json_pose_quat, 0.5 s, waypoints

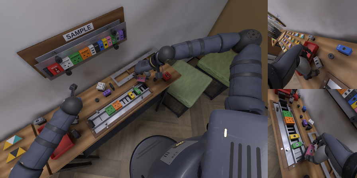R 504 -111 108, 0 0 -100, 69 73 0, 25, tips 15 18 124, 15 72 125, 6 45 63, -10 42 56, -22 42 51. L 514 331 74, 0 0 -100, -43 -90 0, 44, tips 15 -6 124, 15 -88 126, 6 -44 74, -10 -40 66, -21 -39 60. Base. Camera 181 132 711, 41 -25 -88, -54 -84 -2
{"right": {"position": [0.504, -0.111, 0.108], "rotation": [0.002, -0.369, -0.929, 0.001], "gripper": 0.025, "thumb": [0.015, 0.018, 0.124], "index": [0.015, 0.072, 0.125], "middle": [0.006, 0.045, 0.063], "ring": [-0.010, 0.042, 0.056], "little": [-0.022, 0.042, 0.051]}, "left": {"position": [0.514, 0.331, 0.074], "rotation": [0.000, 0.975, -0.222, 0.000], "gripper": 0.044, "thumb": [0.015, -0.006, 0.124], "index": [0.015, -0.088, 0.126], "middle": [0.006, -0.044, 0.074], "ring": [-0.010, -0.040, 0.066], "little": [-0.021, -0.039, 0.060]}, "base": [0.000, 0.000, 0.000]}

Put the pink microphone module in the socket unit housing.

{"right": {"position": [0.478, -0.055, 0.108], "rotation": [0.000, -0.629, -0.777, 0.000], "gripper": 0.010, "thumb": [0.017, 0.038, 0.120], "index": [0.018, 0.053, 0.120], "middle": [0.006, 0.044, 0.063], "ring": [-0.011, 0.042, 0.056]}, "left": {"position": [0.515, 0.331, 0.074], "gripper": 0.043, "thumb": [0.014, -0.006, 0.124], "middle": [0.006, -0.043, 0.074], "little": [-0.022, -0.039, 0.059]}}
